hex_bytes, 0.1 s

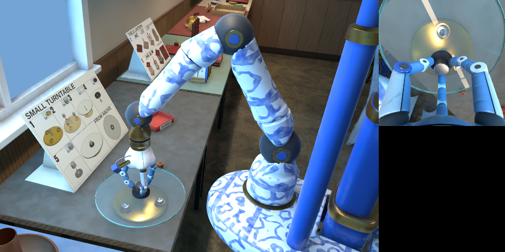R -109 693 801, 0 100 0, -34 0 94, 38, tips 0 -27 146, 23 14 147, -23 14 147. Base. Camera 770, 3 51 86, 100 -6 0

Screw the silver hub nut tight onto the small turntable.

7F78068017F17F252BBC0800800800800800800800800800800800800
